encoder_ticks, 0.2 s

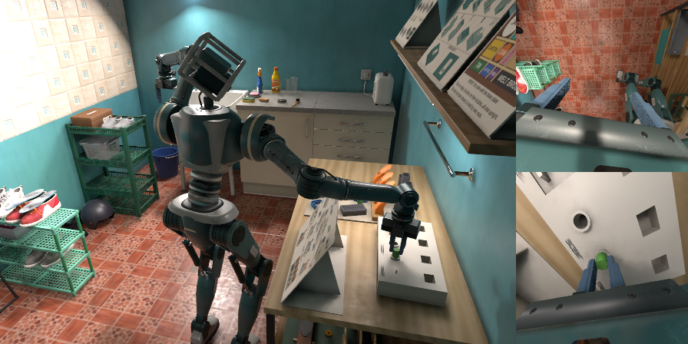R joints 105 128 -107 67 -96 82 -56, 18 -750 100, 0 0 -100, -5 -100 0, 20. L joints 147 -10 110 101 35 79 106, 314 475 411, 0 0 -100, 0 -100 0, 110. Torso joints 391. Base. Camera -1070 -838 870, 79 45 -43, 49 -87 -3
3248,3503,826,2807,951,2977,1406,20,3724,1929,3295,3198,2444,2943,3250,110,391,0,0,2048

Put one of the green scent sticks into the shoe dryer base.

3254,3502,813,2802,951,2968,1405,0,3724,1929,3295,3198,2444,2943,3250,110,391,0,0,2048
